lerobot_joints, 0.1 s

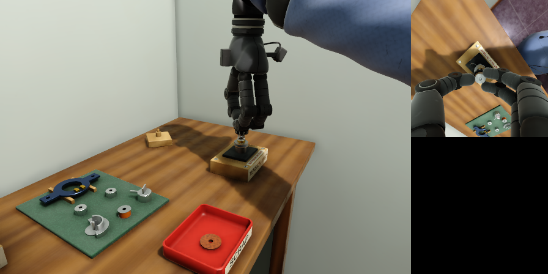R joints 20 -8 -5 89 -19 -109 -151, 791 -68 95, 1 0 -100, -100 7 -1, 13, tips 0 -20 159, 15 15 160, -15 15 160. Torso joints 931. Base. Camera 287 188 289, 88 -31 -37, -33 -94 1
{"j1.pos": 19.8, "j2.pos": -8.4, "j3.pos": -4.8, "j4.pos": 88.6, "j5.pos": -19.2, "j6.pos": -109.4, "j7.pos": -150.6, "grip.pos": 8, "thumb_x.pos": 0.0, "thumb_y.pos": -20.1, "thumb_z.pos": 158.7, "index_x.pos": 15.2, "index_y.pos": 15.3, "index_z.pos": 160.4, "middle_x.pos": -15.2, "middle_y.pos": 14.7, "middle_z.pos": 160.1, "t1.pos": 931.3, "forward.pos": 0.0, "left.pos": 0.0, "turn_left.pos": 0.0}

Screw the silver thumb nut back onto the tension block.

{"j1.pos": 19.8, "j2.pos": -8.4, "j3.pos": -4.8, "j4.pos": 88.5, "j5.pos": -19.1, "j6.pos": -109.4, "j7.pos": -150.5, "grip.pos": 8, "thumb_x.pos": 0.0, "thumb_y.pos": -18.1, "thumb_z.pos": 157.7, "index_x.pos": 15.2, "index_y.pos": 15.3, "index_z.pos": 159.4, "middle_x.pos": -15.2, "middle_y.pos": 14.7, "middle_z.pos": 159.1, "t1.pos": 931.3, "forward.pos": -0.1, "left.pos": -0.1, "turn_left.pos": 0.0}
